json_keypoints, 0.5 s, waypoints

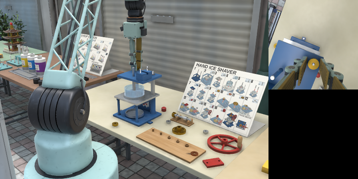R 365 -698 266, 0 0 -100, 23 -97 0, 39. Base. Camera -679 415 686, 65 -68 -35, -73 -68 -3
{"arm": {"points": [364.6, -698.0, 386.0, 358.2, -669.5, 266.0, 371.8, -726.6, 266.0]}, "base": [0.0, 0.0, 0.000]}

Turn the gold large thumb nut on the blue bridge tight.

{"arm": {"points": [364.8, -698.3, 386.1, 339.9, -683.0, 266.1, 390.5, -712.8, 266.1]}, "base": [-0.2, 0.0, 0.000]}
